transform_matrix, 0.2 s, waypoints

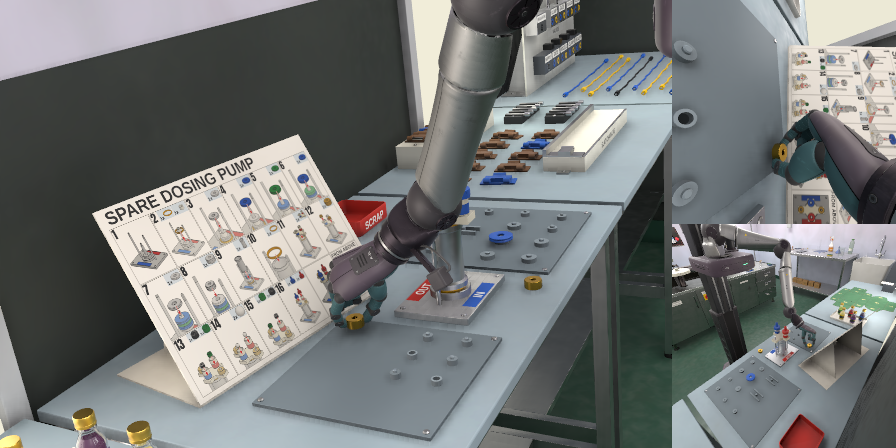R 583 151 825, 35 -35 -87, 71 71 0, 12, tips 15 28 124, 15 65 125, 7 45 62, -10 43 56, -22 42 51. Base. Camera -12 1119 1369, 50 -80 -32, -86 -49 -13
matrix: -0.613 0.708 0.350 0.583 0.614 0.706 -0.352 0.151 -0.497 -0.001 -0.868 0.825; gripper: 0.012; thumb: 0.015 0.028 0.124; index: 0.015 0.065 0.125; middle: 0.007 0.045 0.062; ring: -0.010 0.043 0.056; little: -0.022 0.042 0.051
base: 0.000 0.000 0.000

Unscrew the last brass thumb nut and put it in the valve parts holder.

matrix: -0.614 0.707 0.351 0.583 0.613 0.707 -0.351 0.151 -0.497 0.000 -0.868 0.820; gripper: 0.000; thumb: 0.016 0.042 0.120; index: 0.017 0.051 0.121; ring: -0.010 0.043 0.055
base: -0.001 0.000 0.000
